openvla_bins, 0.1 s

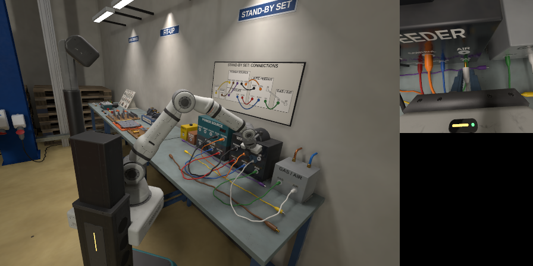R 318 159 1081, 31 76 57, 63 28 -72, 15. Base. Camera 616, 7 -95 -31

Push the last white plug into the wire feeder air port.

129 128 130 128 128 128 0 128 128 128
